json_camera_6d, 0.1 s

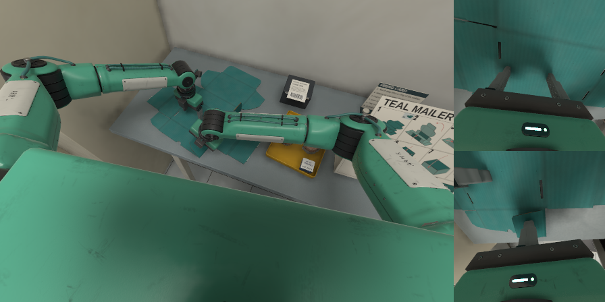R -103 -33 748, -32 22 92, 76 64 11, 0. L -151 -169 840, 0 45 89, 81 53 -27, 80. Base. Camera 687, 0 -45 -89
{"right": {"position": [-0.103, -0.033, 0.748], "rotation": [0.567, -0.738, 0.365, 0.761, 0.639, 0.111], "gripper": 0.000}, "left": {"position": [-0.151, -0.169, 0.840], "rotation": [0.589, -0.722, 0.362, 0.808, 0.526, -0.266], "gripper": 0.080}, "base": [0.000, 0.000, 0.000]}

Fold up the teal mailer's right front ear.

{"right": {"position": [-0.113, -0.032, 0.767], "rotation": [0.567, -0.738, 0.366, 0.761, 0.639, 0.110], "gripper": 0.000}, "left": {"position": [-0.151, -0.164, 0.846], "rotation": [0.589, -0.721, 0.365, 0.808, 0.523, -0.272], "gripper": 0.080}, "base": [0.000, 0.000, 0.000]}
